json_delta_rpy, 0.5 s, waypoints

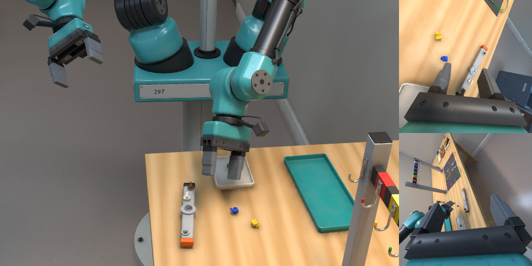R 578 -347 278, 85 21 -47, -15 -77 -62, 94. L 734 -42 101, 61 -16 -78, 27 -87 40, 56. Camera 1777 -190 868, -84 8 -54, 8 100 2

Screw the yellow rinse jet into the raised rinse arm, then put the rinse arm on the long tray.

{"right": {"position": {"x": -0.1, "y": -0.1, "z": 0.0}}, "left": {"position": {"x": 5.4, "y": -57.0, "z": -9.7}, "rotation": {"roll": 19.9, "pitch": -1.6, "yaw": -16.7}}}
